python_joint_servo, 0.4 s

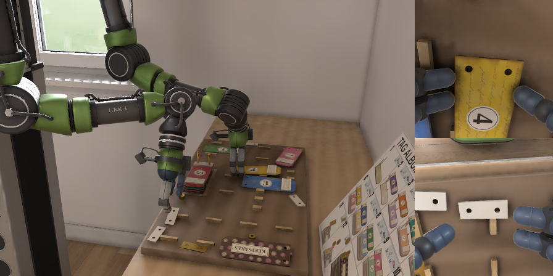R joints -29 -5 96 -30 -107 -70, 378 -100 69, -5 11 -99, -4 99 11, 50, tips 0 -34 131, 12 33 132, -12 33 133. L joints -13 7 74 -41 -88 -71, 506 205 25, 9 2 -100, 0 100 2, 50, tips 0 34 131, 12 -32 132, -12 -33 133. Torso joints 784. Base. Camera 638 -930 583, -19 91 -37, 98 21 1
right.servo_j([-0.500, -0.091, 1.684, -0.526, -1.864, -1.214])
right.gripper.move(0.050)
right.move_thumb(0.000, -0.034, 0.131)
right.move_index(0.012, 0.033, 0.132)
right.move_middle(-0.012, 0.033, 0.133)
left.servo_j([-0.218, 0.122, 1.290, -0.713, -1.529, -1.241])
left.gripper.move(0.050)
left.move_thumb(0.000, 0.034, 0.131)
left.move_index(0.012, -0.032, 0.132)
left.move_middle(-0.012, -0.033, 0.133)
torso.move(0.784)
base.move(0.000, 0.000, 0.000)

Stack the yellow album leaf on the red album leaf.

left.servo_j([-0.220, 0.123, 1.285, -0.715, -1.529, -1.237])
left.gripper.move(0.041)
left.move_thumb(0.000, 0.029, 0.129)
left.move_index(0.012, -0.026, 0.131)
left.move_middle(-0.012, -0.033, 0.131)
